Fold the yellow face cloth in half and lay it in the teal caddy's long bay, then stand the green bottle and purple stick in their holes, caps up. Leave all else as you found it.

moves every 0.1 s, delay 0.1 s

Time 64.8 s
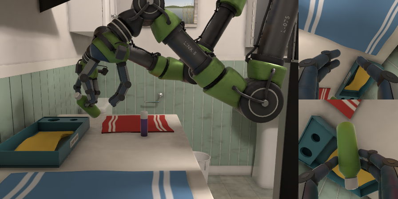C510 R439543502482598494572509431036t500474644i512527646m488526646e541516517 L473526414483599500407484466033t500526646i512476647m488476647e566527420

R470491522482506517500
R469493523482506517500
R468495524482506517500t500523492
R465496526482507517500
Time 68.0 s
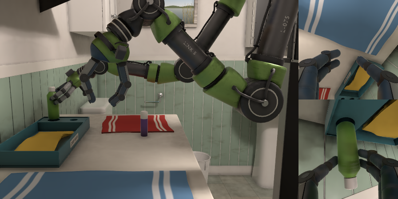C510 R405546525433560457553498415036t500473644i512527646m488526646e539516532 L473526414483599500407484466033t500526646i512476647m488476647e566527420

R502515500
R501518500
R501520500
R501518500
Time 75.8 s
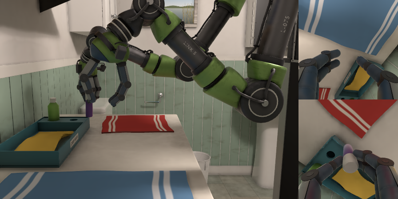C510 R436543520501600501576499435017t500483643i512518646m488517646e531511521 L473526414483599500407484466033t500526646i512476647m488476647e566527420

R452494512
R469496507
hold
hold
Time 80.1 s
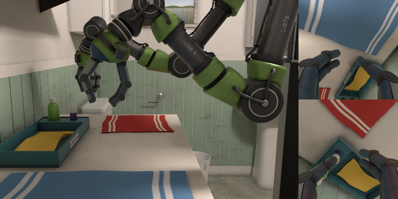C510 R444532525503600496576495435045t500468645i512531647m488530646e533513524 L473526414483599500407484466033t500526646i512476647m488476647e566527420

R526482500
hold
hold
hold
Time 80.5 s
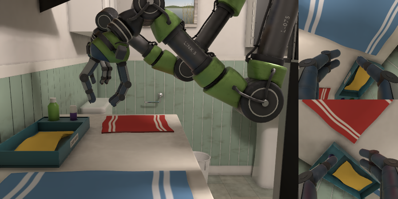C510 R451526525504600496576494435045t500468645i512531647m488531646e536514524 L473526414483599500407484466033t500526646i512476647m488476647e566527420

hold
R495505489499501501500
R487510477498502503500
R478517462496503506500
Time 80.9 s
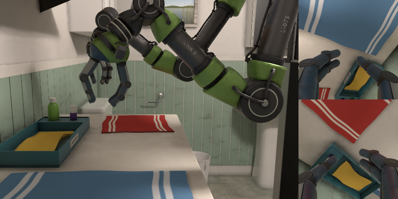C510 R450527522504600495575494435045t500468645i512531647m488531646e535514523 L473526414483599500407484466033t500526646i512476647m488476647e566527420

R472522453495504507500
R468525446495505508500
R467526444494506509500
R467527443494506509500
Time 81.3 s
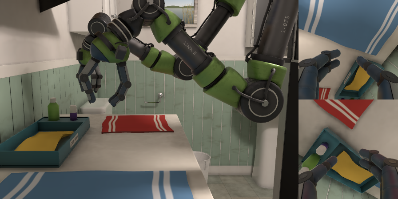C510 R440535507496599490572496431045t500468645i512531647m488531646e533512518 L473526414483599500407484466033t500526646i512476647m488476647e566527420

R467527443494506510500
R467528444493506510500
R467530446493506511500
R470535453494506509500
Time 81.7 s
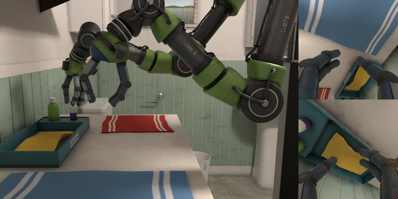C510 R429544489485598485568499427045t500468645i512531647m488531646e530508511 L473526414483599500407484466033t500526646i512476647m488476647e566527420

R474540462495504508500
R480544476496503506500
R486545488
R492541496498502503500
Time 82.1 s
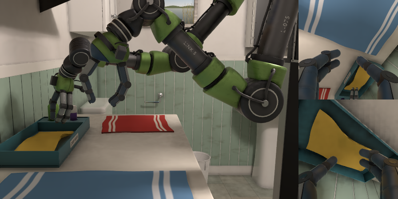C510 R421557479478596481565500424045t500468645i512531647m488531646e526504507 L473526414483599500407484466033t500526646i512476647m488476647e566527420

R496534500
R499528501
R500523501
R501516501
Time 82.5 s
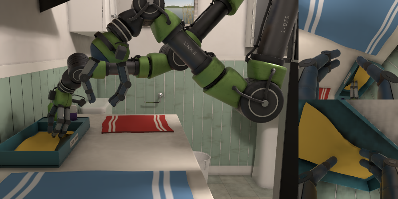C510 R420567479477595480564500423045t500468645i512531647m488531646e525502507 L473526414483599500407484466033t500526646i512476647m488476647e566527420

hold
hold
hold
hold
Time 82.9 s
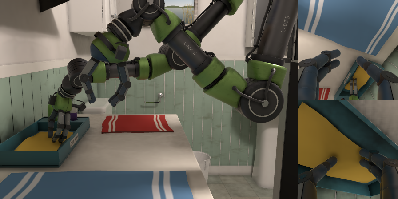C510 R420569479477595480564500423045t500468645i512531647m488531646e524502507 L473526414483599500407484466033t500526646i512476647m488476647e566527420

hold
hold
R501499501
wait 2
R501487502
R500475502
R500460502
R501451501
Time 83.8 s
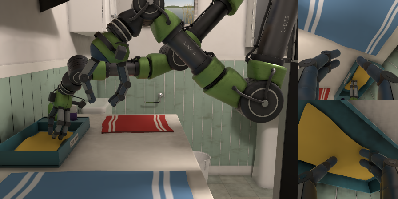C510 R420564480476595480564500423045t500468645i512531647m488531646e525503507 L473526414483599500407484466033t500526646i512476647m488476647e566527420

R504443502
R510438505
R521440510500500500500
R533446516
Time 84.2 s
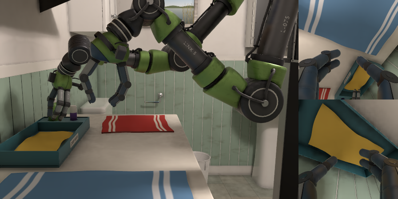C510 R422546481476595480564500423045t500468645i512531646m488531646e527505508 L473526414483599500407484466033t500526646i512476647m488476647e566527420

R545455522
R553463525
R557469527
R557473527
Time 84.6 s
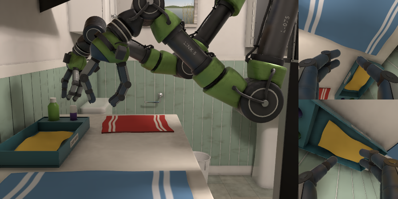C510 R436533487476595480564500423045t500468645i512531646m488531646e536513512 L473526414483599500407484466033t500526646i512476647m488476647e566527420

R550478525
R541483520
R527489513
hold
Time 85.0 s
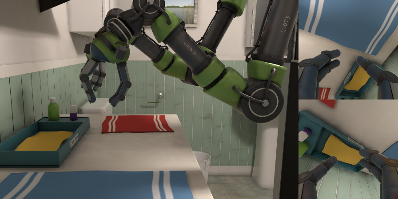C510 R450527494476595480564500423045t500468645i512531646m488531646e545518516 L473526414483599500407484466033t500526646i512476647m488476647e566527420

hold
hold
hold
R501499501
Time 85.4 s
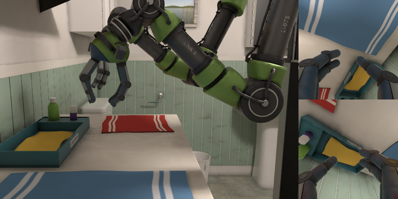C510 R451526494476595480564500423045t500468645i512531647m488531646e545519516 L473526414483599500407484466033t500526646i512476647m488476647e566527420

hold
hold
hold
hold
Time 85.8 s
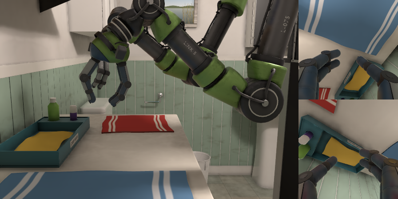C510 R451526495476595480564500423045t500468645i512531646m488531646e545519516 L473526414483599500407484466033t500526646i512476647m488476647e566527420

hold
hold
hold
hold
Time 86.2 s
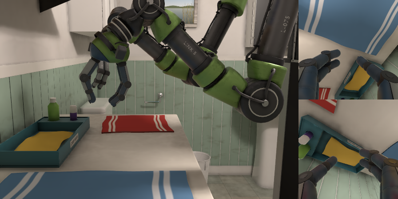C510 R451526495476595480564500423045t500468645i512531646m488531646e545519516 L473526414483599500407484466033t500526646i512476647m488476647e566527420

done
